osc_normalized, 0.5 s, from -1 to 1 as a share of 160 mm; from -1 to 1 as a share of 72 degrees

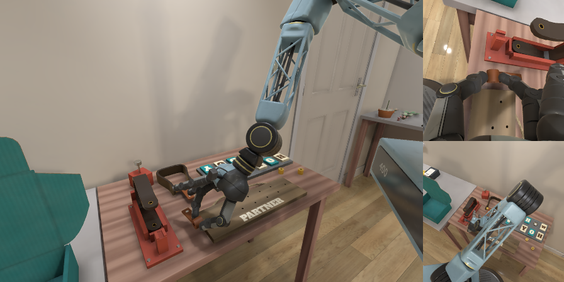R 540 -50 82, 51 39 -76, 79 -56 24, 21, tips 0 -24 175, 30 113 167, 0 20 178, -30 108 170. Camera 335 353 497, 36 -85 -38, -92 -38 -2

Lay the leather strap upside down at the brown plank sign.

[-0.043, -0.174, 0.021, -0.130, 0.123, -0.204, 0.94, 0.000, 0.022, -0.006, 0.000, -0.030, 0.021, 0.000, -0.038, -0.015, 0.000, -0.059, 0.032]
